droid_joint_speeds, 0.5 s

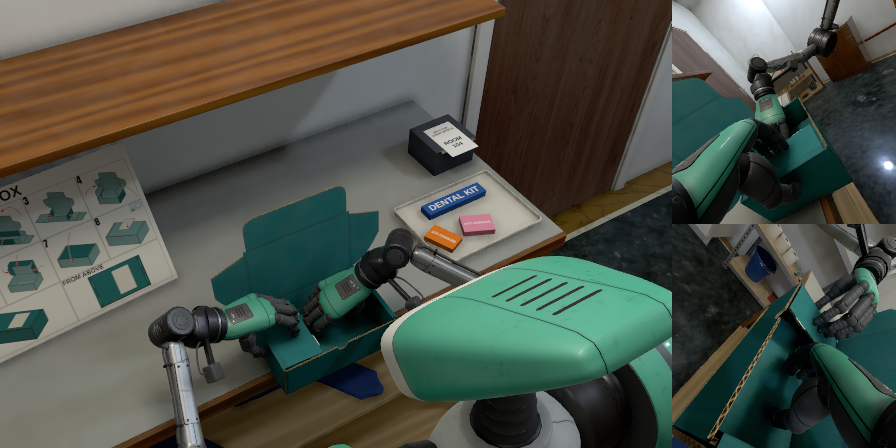R joints 45 29 -39 98 64 -72 -54, 525 -46 17, 28 1 -96, 1 100 2, 58, tips 11 15 124, 18 90 124, 4 85 125, -12 86 121, -28 88 109. L joints 38 21 -13 91 84 -90 -62, 503 84 74, 1 -39 -92, 0 92 -39, 49, tips 15 -15 124, 21 -78 125, 4 -80 125, -12 -79 122, -28 -80 109. Torso joints 211. Base. Camera -205 362 1110, 62 -35 -70, -50 -87 -1

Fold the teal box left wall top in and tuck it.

[0.00, 0.00, 0.00, 0.00, 0.00, 0.00, 0.00, 0.35, 0.000, 0.000, 0.000, 0.000, 0.000, 0.000, 0.000, 0.000, 0.000, 0.000, 0.000, 0.000, 0.000, 0.000, 0.000, 0.14, 0.04, -0.30, 0.06, -0.35, -0.06, 0.20, 0.69, 0.002, -0.015, -0.002, 0.000, 0.005, 0.000, 0.000, 0.003, -0.002, 0.000, 0.011, 0.000, 0.000, 0.009, 0.000, 0.000, 0.000, 0.000, 0.000]
